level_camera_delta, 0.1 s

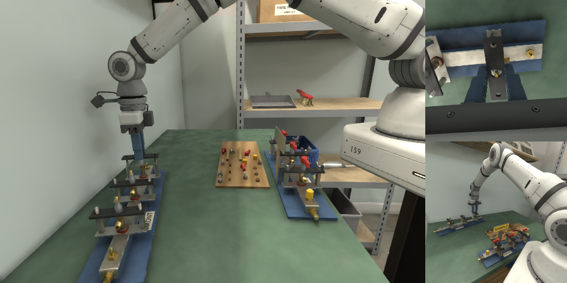R -205 214 566, 0 100 0, -11 0 99, 23. Base. Camera 320, -1 31 95, 100 3 0

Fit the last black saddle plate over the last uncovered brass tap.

R500505500500500500477 B500500500
